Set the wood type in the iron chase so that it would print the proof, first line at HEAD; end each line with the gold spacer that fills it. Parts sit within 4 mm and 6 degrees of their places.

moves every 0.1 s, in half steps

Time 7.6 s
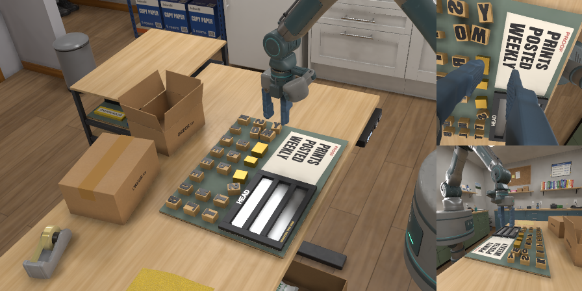C538 R527715543500600499581499441039e574582494

R498532572502474500500
R498532568502478502500
R497532562502480502500
R497532556502480500500
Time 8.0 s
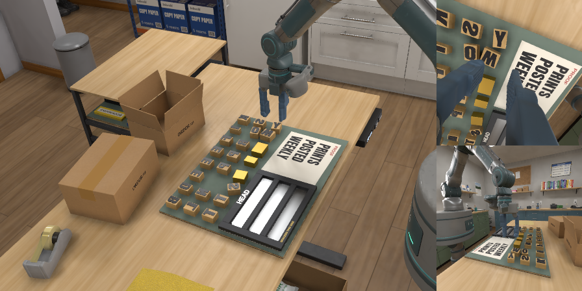C538 R526723558500600499590499456039e572593504

R497532550502482500500
R498530542502486502500
R501516524502492502500
R502504506
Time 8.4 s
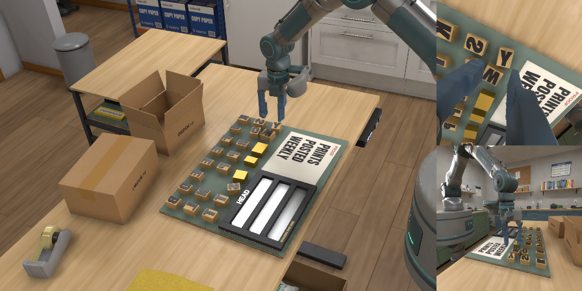C538 R526728565500600499593500464039e571601510

hold
hold
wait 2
R502494496
hold
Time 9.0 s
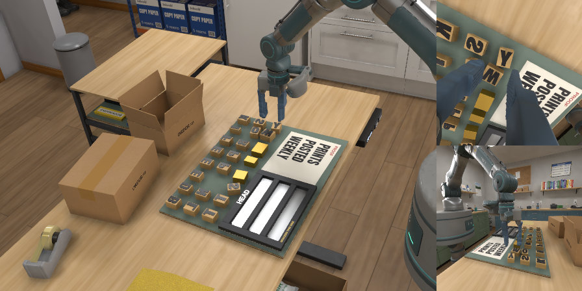C538 R526728565500600500593500464039e571601509

hold
R502496498
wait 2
R502496498500500500492
hold
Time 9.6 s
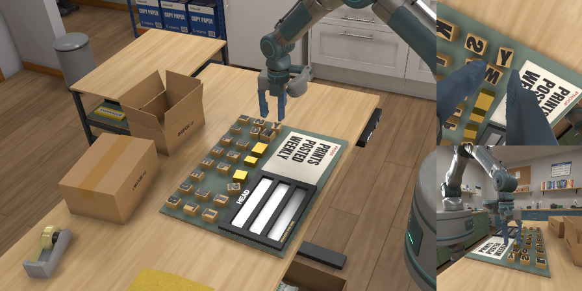C538 R526728565500600500593500464032e571601509

hold
hold
R504512506502496500500
R513540521502492500500
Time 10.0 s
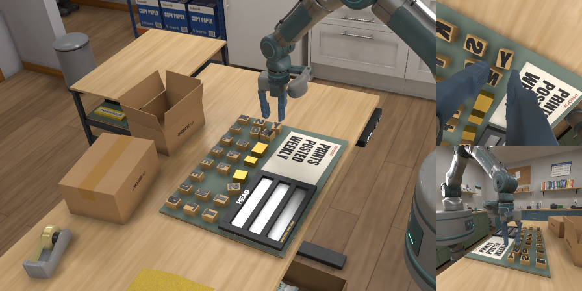C538 R527730566500600500594500465031e571601510

R515550525500492500500
R509532514
R502512502
R502506496
